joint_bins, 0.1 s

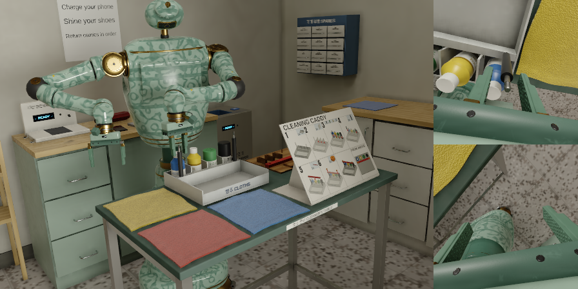R joints 13 80 -45 140 72 -87 103, 273 -333 114, 16 -4 -99, -29 -96 0, 110. L joints 73 -3 -83 78 104 -113 131, 421 -80 160, 1 0 -100, 26 -97 0, 40. Torso joints 414. Base. Camera 1879 -486 610, -90 35 -27, 37 93 -5

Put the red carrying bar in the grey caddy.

128 128 128 128 128 128 128 255 134 128 129 130 135 124 132 93 128 128 128 128
